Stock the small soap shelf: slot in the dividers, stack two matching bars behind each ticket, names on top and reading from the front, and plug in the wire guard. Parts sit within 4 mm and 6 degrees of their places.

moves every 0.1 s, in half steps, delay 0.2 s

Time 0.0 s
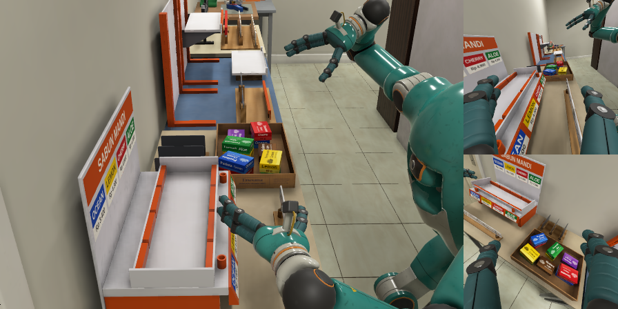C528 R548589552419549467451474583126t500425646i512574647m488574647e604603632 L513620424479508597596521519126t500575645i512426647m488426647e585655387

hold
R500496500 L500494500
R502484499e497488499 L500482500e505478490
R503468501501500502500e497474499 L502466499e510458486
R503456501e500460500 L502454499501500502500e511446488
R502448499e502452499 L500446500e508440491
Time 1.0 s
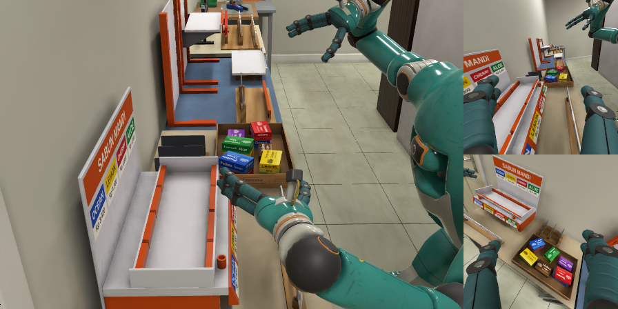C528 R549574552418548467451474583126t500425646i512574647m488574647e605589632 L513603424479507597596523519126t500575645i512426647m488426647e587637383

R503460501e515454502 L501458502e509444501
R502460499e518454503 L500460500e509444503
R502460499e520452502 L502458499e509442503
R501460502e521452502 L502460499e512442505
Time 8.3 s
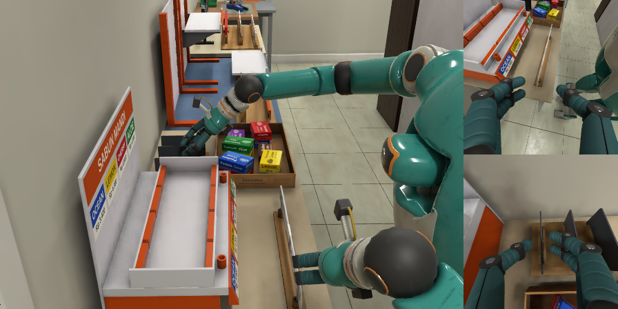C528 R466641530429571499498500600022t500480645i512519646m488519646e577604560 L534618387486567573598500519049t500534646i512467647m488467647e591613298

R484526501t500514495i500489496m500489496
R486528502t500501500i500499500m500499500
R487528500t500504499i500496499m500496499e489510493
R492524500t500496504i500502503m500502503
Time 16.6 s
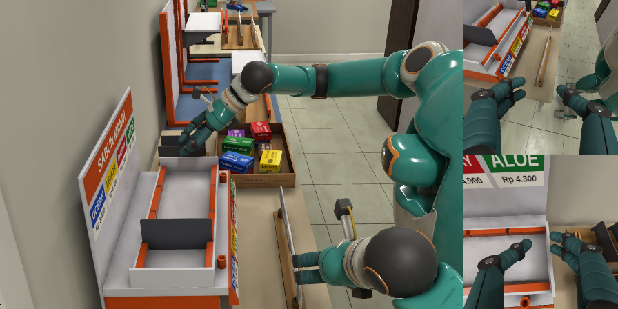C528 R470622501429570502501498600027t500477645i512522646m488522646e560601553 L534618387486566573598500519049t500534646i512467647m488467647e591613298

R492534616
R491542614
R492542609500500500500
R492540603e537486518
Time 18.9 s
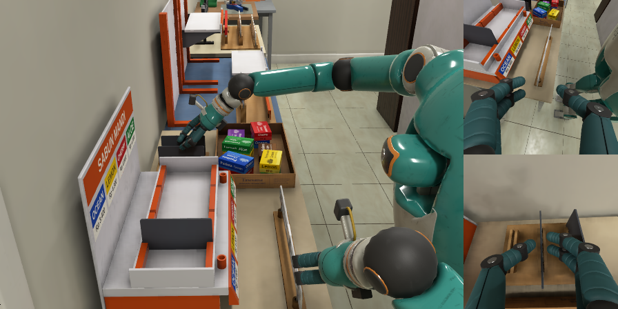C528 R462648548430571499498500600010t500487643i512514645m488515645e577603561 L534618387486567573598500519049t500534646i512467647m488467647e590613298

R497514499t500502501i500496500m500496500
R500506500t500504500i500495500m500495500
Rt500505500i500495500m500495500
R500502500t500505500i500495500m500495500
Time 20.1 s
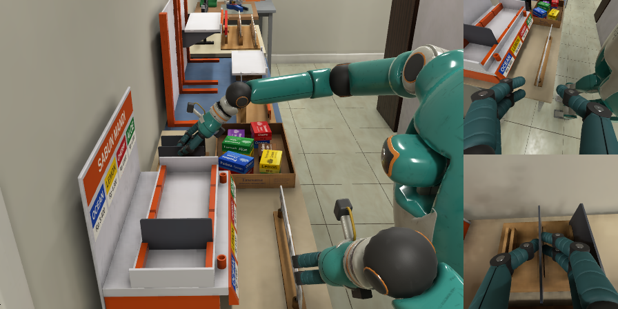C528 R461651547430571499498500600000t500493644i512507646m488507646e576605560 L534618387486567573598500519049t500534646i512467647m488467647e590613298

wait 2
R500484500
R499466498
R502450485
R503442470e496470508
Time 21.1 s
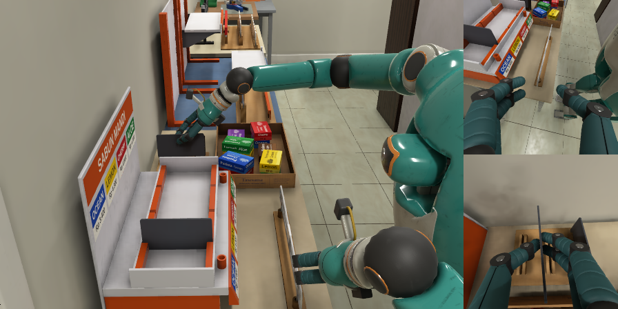C528 R462636539429571499498500600000t500493644i512507646m488507646e574598561 L534618387486567573598500519049t500534646i512467647m488467647e591613298

R512432391
R512436390e444492474
R512446385499502498500e434496464
R512460385e431504452
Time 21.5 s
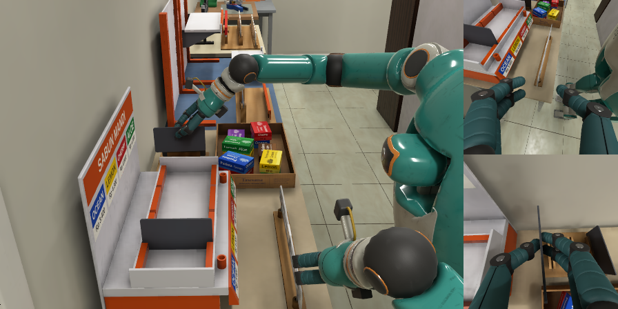C528 R465621517429571500499499600000t500493644i512507646m488507646e565597557 L534618387486567573598500519049t500534646i512467647m488467647e590613298

R513476379502500499500e430514442
R514496376502500499500e429520432
R515510374e432524423
R515514374e436522415
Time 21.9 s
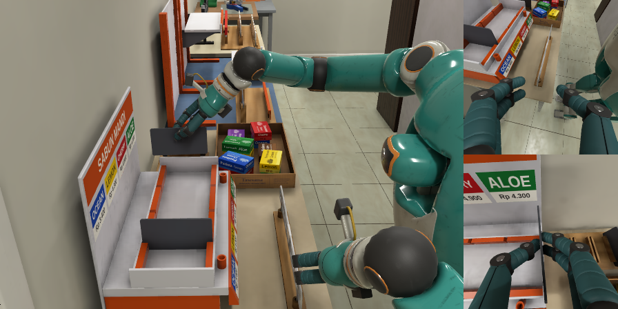C528 R468614491430571501500498600000t500493644i512507646m488507646e549599545 L534618387486567573598500519049t500534646i512467647m488467647e590613298

R514518378502502499500e440520410
R514522385e449520409
R513518400e462516420
R509516422e473512435
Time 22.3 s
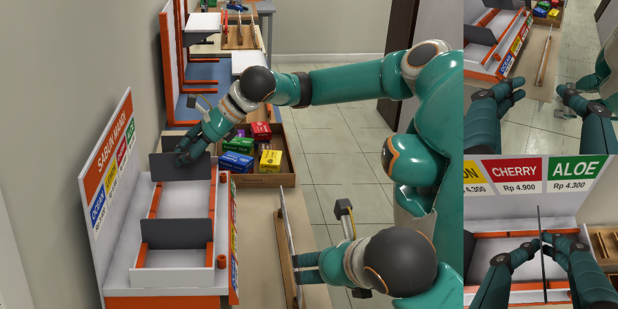C528 R471618465430571503501497600000t500493644i512507646m488507646e537604525 L534619387486567573598500519049t500534646i512467647m488467647e590613298

R507512448e484508457
R505508469
R502502487
hold
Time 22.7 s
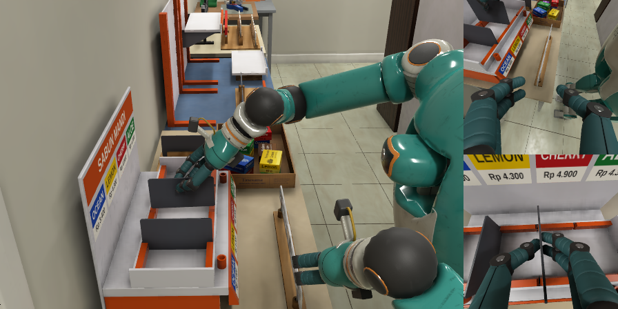C528 R473621449430571503501497600000t500493644i512507646m488507646e533606515 L534618387486567573598500519049t500534646i512467647m488467647e590613298

hold
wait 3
R499500503501502502500
R495500504501504502500
R495502504501504502500
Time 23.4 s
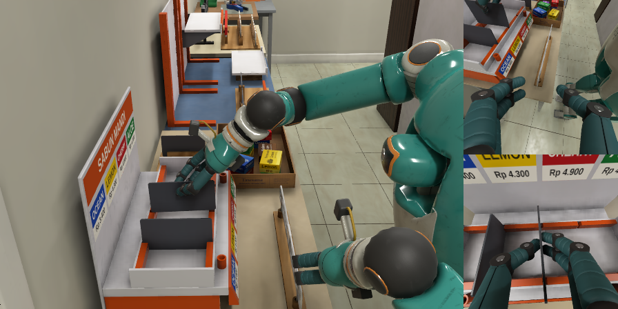C528 R473621448430571503501497600000t500493644i512507646m488507646e533606515 L534618387486567573598500519049t500534646i512467647m488467647e590613298

R497506503
R499514503501502502500
R501518502
R500520500
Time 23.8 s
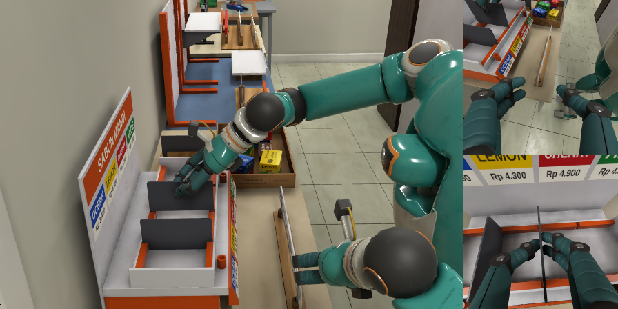C528 R472622449429570505504497600000t500493644i512507646m488507646e533607514 L534618387486567573598500519049t500534646i512467647m488467647e590613298

R500528500
R499526503
R499522503
hold
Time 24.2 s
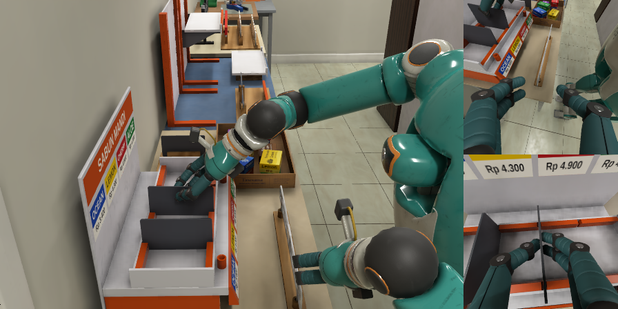C528 R472626449429570505504497600000t500493644i512507645m488507646e534609515 L535618387486567573598500519049t500534646i512467647m488467647e590613298

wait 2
R500506500t500512494i500489495m500490495
R500502500t500499500i500499500m500499500
R498500501t500498500i500501500m500501500
R501496502t500498500i500503500m500502500
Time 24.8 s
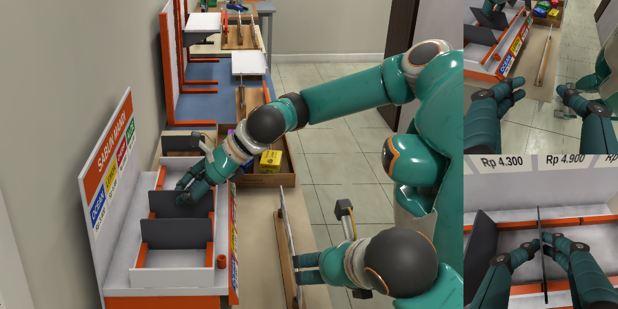C528 R472627449428570505504497600000t500493644i512507646m488507646e534610515 L535619387486567573598500519049t500534646i512467647m488467647e590613298

R504482501t500497500i500504500m500504500e494486502
R509464503t500493500i500508500m500508500e490478503
R513454515t500492500i500508500e495476512
R513460534t500495501i500505501
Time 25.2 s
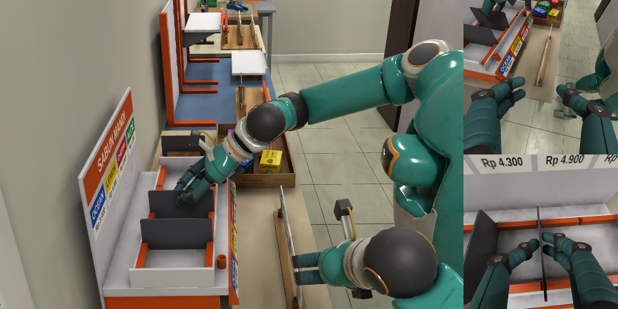C528 R473624450429570505504497600004t500489644i512510646m488510646e533607515 L534618387486567573598500519049t500534646i512467647m488467647e590613297

R506472561t500493501i500507501m500507501
R499490584499498498500t500494501
R493502605e550494593
R491512618e565490601
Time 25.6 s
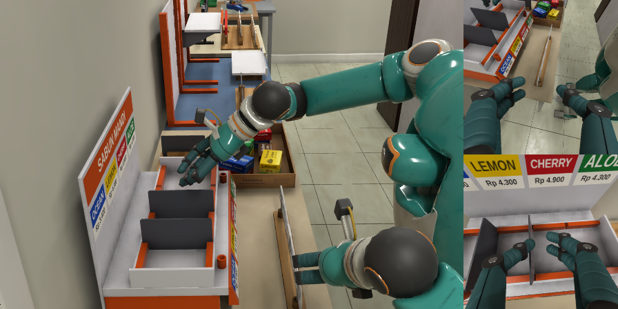C528 R475617459429570505504497600021t500480645i512519647m488518646e537605525 L534618387486566573598500519049t500534646i512467647m488467647e591613298

R491518624498498501500e575490598
R491518624m500501500e581486592
R491522624e584482581
R490518623500498500500e582476569
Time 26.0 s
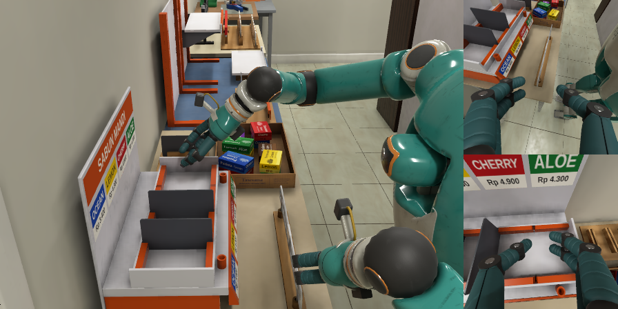C528 R473619485429570503502498600027t500477646i512521647m488521647e553602546 L534619387486566573598500519049t500534646i512467647m488467647e590613297

R490526623e579474559
R490528623e574474550
R490528623498500501500e567472542
R491532620498498501500
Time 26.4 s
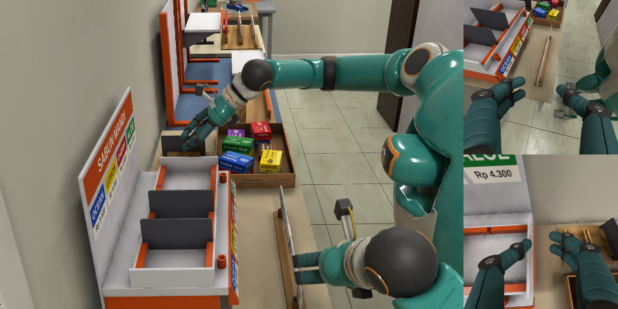C528 R470624511429571502501498600027t500477646i512521647m488522647e569597560 L534618387486566573598500519049t500534646i512467647m488467647e591613298

R491532620
R489530621
R491532618
R491530612498500501500
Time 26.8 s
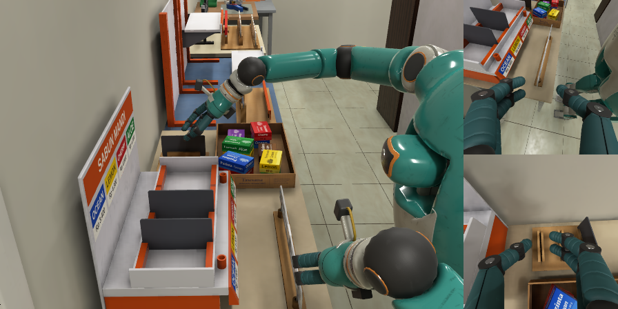C528 R468631537429571501500499600027t500477646i512521647m488522647e580592565 L534618387486566573598500519049t500534646i512467647m488467647e590613297

R494526594
R496520575500498500500
R496514549
R496508528
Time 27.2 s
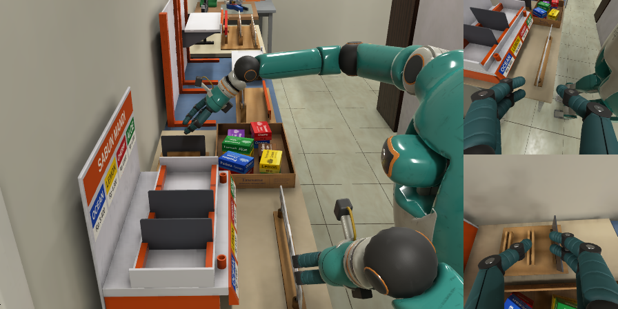C528 R466637560429571499499500600027t500477646i512521647m488522647e583592566 L534618387486567573598500519049t500534646i512467647m488467647e590613297

R498504513
hold
hold
hold
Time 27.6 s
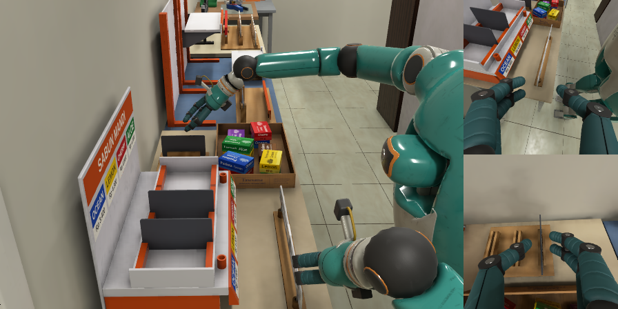C528 R466638565429571499498500600027t500477646i512521647m488522647e582593566 L534618387486567573598500519049t500534646i512467647m488467647e590613297

hold
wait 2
R496510499t500503499i500497499m500498499e495500497
R489520499t500511496i500491497m500491497
R485530498500498500500t500504499i500496499m500497499
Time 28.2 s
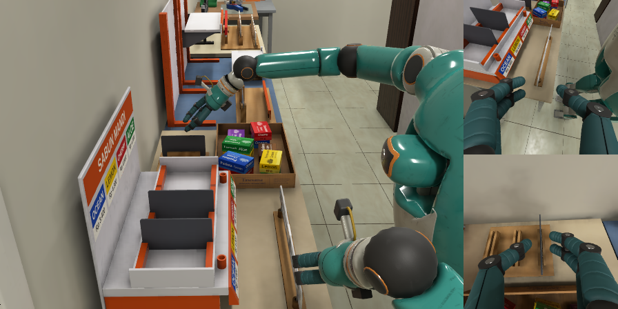C528 R466639565429571499499500600026t500477645i512521647m488522647e582593565 L534618387486567573598500519049t500534646i512467647m488467647e590613298

R485536498t500510497i500492498m500492498
R487536500t500500502i500499501m500499501
R489534499t500500502i500498502m500499502
R489528499t500500503i500499502m500499502
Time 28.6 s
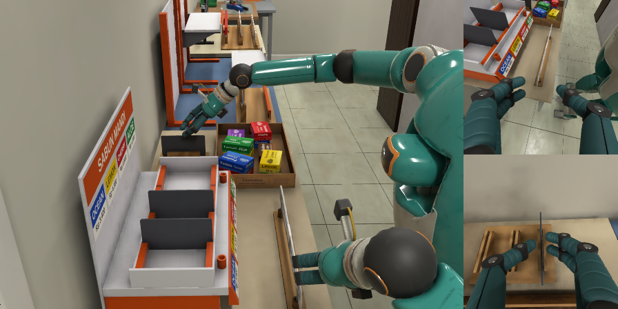C528 R462646565429571498498500600010t500487643i512514645m488514645e579598563 L534618387486567573598500519049t500534646i512467647m488467647e591613298

R492522500t500503501i500497501m500497501
R496514501t500505500i500495500m500495500
R500508500t500506500i500494500m500495500
Rt500505500i500494500m500495500
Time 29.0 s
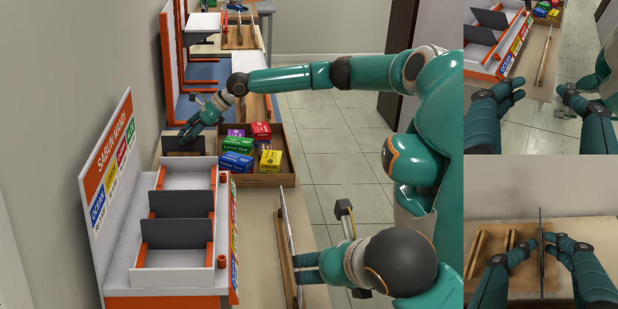C528 R461651565429571498498500600007t500488646i512512647m488513647e577601561 L534618387486567573598500519049t500534646i512467647m488467647e591613298

Rt500505500i500494500m500495500
Rt500500499i500499500m500495500
Rt500507497i500494497m500495498
Rt500518491i500486493m500488494
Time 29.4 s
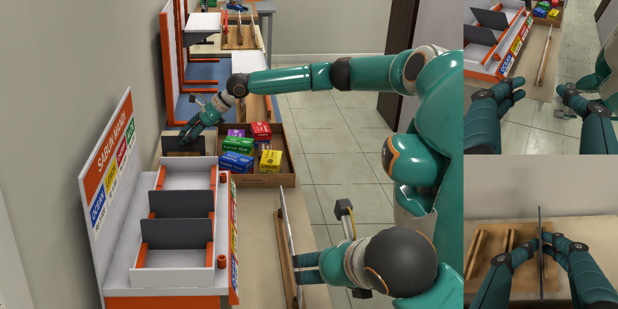C528 R461651565429571498498500600000t500491646i512508648m488508647e577601561 L534618387486567573598500519049t500534646i512467647m488467647e591613298

Rt500527484i500479489m500482490
Rt500527483i500478488m500480489
Rt500527483i500477488
hold
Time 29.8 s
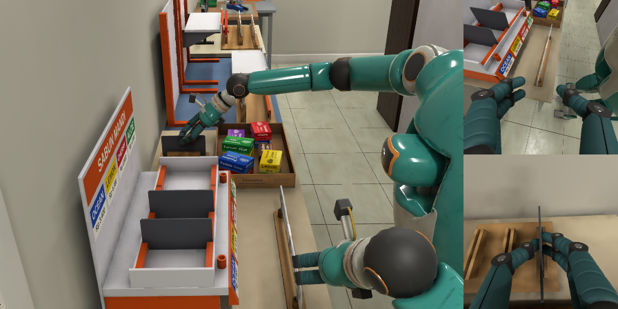C528 R461651565429571498498500600000t500493645i512507647m488507646e577601561 L534618387486567573598500519049t500534646i512467647m488467647e591613298

hold
R500486500
R499470498
R500454487
R504450472
R505446450
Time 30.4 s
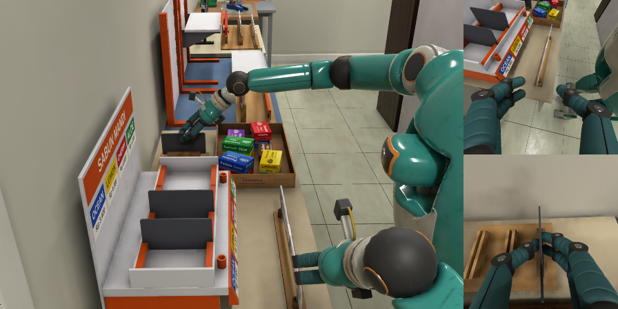C528 R461647565429571499498500600000t500493645i512507647m488507646e577598562 L534618387486567573598500519049t500534646i512467647m488467647e591613298

R507446429
R509446409502500499500
R512450396502502499500e490482501
R512450391
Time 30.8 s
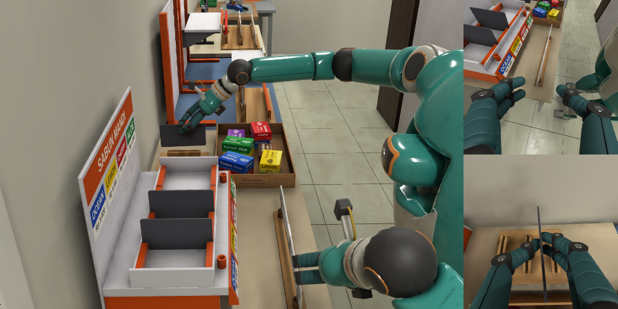C528 R462635552429571499498499600000t500493645i512507647m488507646e578594564 L534618387486567573598500519049t500534646i512467647m488467647e591613298

R512452390
R512450390500500500500
R514452389
R514454389500502500500
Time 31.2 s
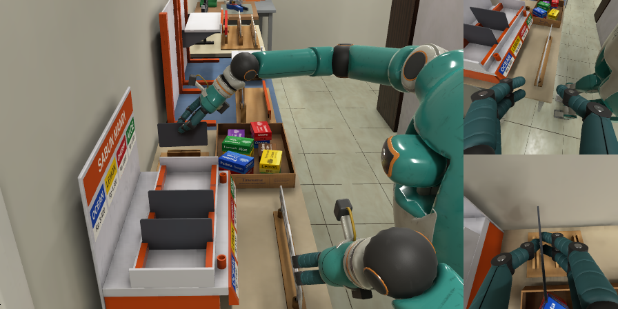C528 R465625529429571501499498600000t500493645i512507647m488507646e572593562 L534618387486567573598500519049t500534646i512467647m488467647e590613297

R511460388e436506461
R511474388501502497500e431508454
R513488387e430518444
R514508389e435528439
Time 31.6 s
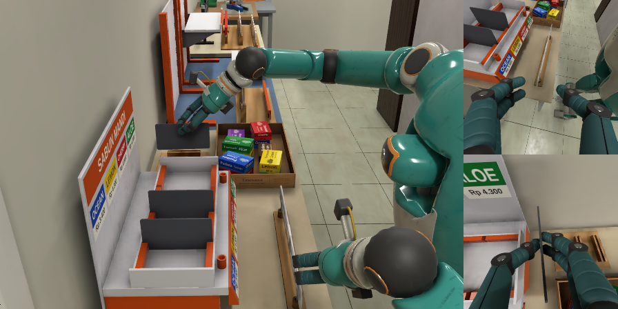C528 R468615505429570502501498600000t500493645i512507647m488507646e559595554 L534618387486567573598500519049t500534646i512467647m488467647e590613298

R513520395500500500500e443530438
R511526413500502500500e453528443
R508524432
R507518454
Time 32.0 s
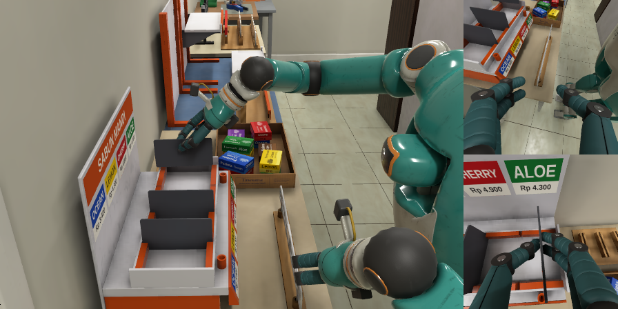C528 R471617482429571503502497600000t500493645i512507647m488507646e546601541 L534619387486567573598500519049t500534646i512467647m488467647e590613298

R504512474
R501506489
R499502498502500499500
hold
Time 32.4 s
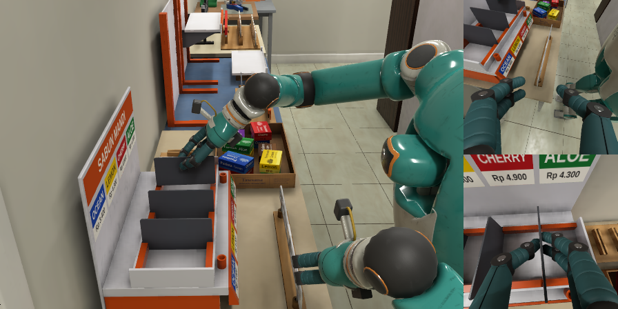C528 R472621473429571504502497600000t500493645i512507647m488507646e543604536 L534618387486567573598500519049t500534646i512467647m488467647e590613297

hold
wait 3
R501500502499502503500
R499500503
R499504504499502503500
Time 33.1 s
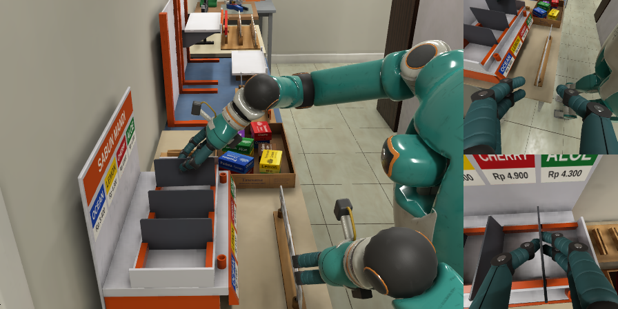C528 R472621473429571504502496600000t500493645i512507647m488507646e543604536 L534618387486567573598500519049t500534646i512467647m488467647e590613297

R499508504
R501514502500502500500
R500516500
R499520498t500526485m500480489
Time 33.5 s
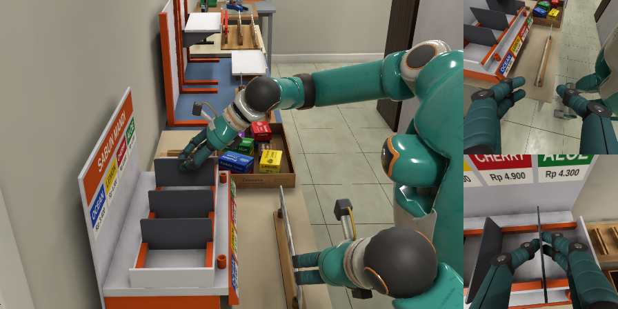C528 R472622474428570505504497600000t500493645i512507647m488507646e544605536 L534618387486567573598500519049t500534646i512467647m488467647e590613297

R500524500
R498526501
R498522501
R500514500
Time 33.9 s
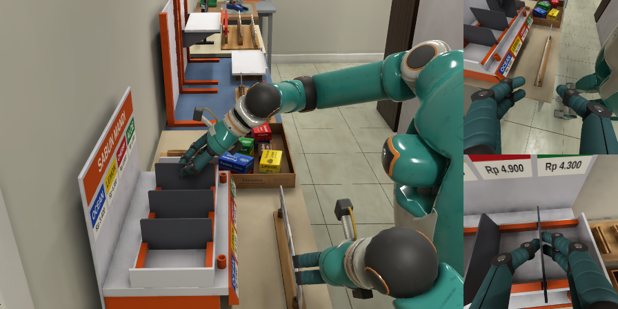C528 R472625474428569505505497600000t500493645i512507647m488507646e545607536 L535618387486567573598500519049t500534646i512467647m488467647e590613298

hold
hold
R500506500t500514493i500488494m500489495
R500502500t500499500i500499500m500499500
R500500500t500499500i500501500m500501500
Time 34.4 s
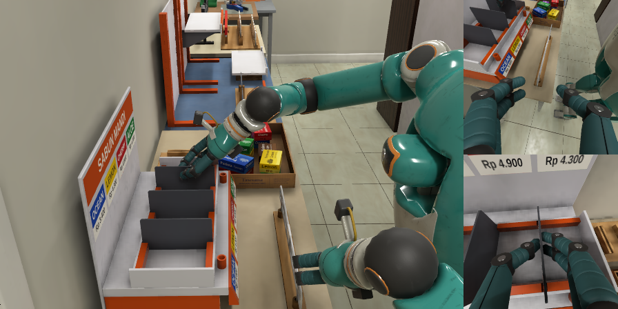C528 R472626474428569505505497600000t500493645i512507647m488507646e545607536 L535619387486567573598500519049t500534646i512467647m488467647e590613298

R500496500t500498500i500503500m500502500e499490503
R504482501t500497500i500504500m500504500
R509464501t500492500i500509500m500508500
R518454509506494498500t500490500i500509500m500508500
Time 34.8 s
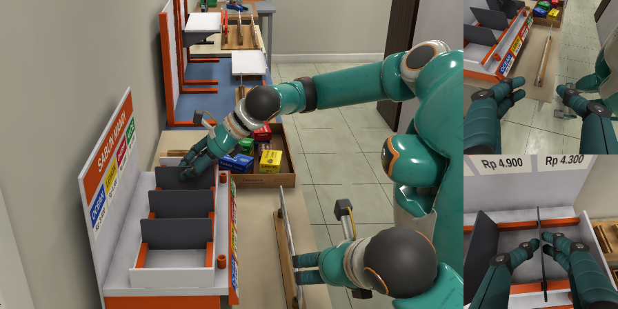C528 R472625474428570505505497600003t500490646i512510647m488510647e545606536 L534618387486567573598500519049t500534646i512467647m488467647e590613298

R519450521513486494500t500497500i500503500m500502500
R521458540524474488500t500492500i500508500m500508500
R522472558534462483500t500486500i500514500m500515500
R523488574542450479500t500477500i500522499m500523500e543434564
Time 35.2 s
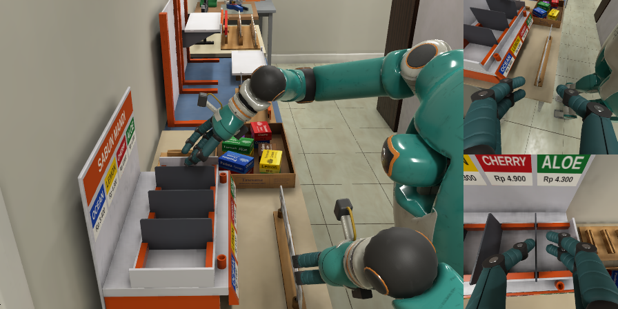C528 R477615479431572505494487599017t500482646i512517647m488516647e545598541 L534618387486566573598500519049t500534646i512467647m488467647e591613298

R524502585545442476500t500480500i500520499m500521500
R525514588544438474500
R524520589542434474500
R524526589538432475500i500503500
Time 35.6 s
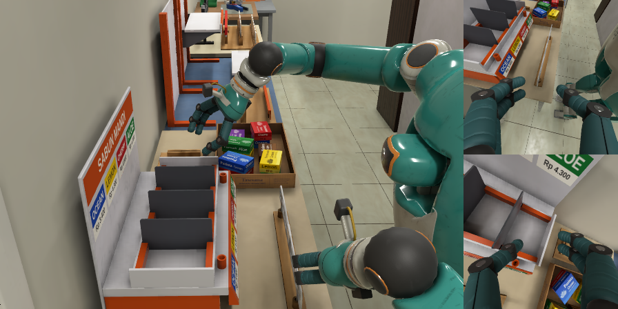C528 R482615496443582504452462579063t500459646i512539646m488539647e556585554 L534618387486566573598500519049t500534646i512467647m488467647e591613298

R524530589537430476500
R524534589535428477500
R524536589533426477500
R524538589530426476500
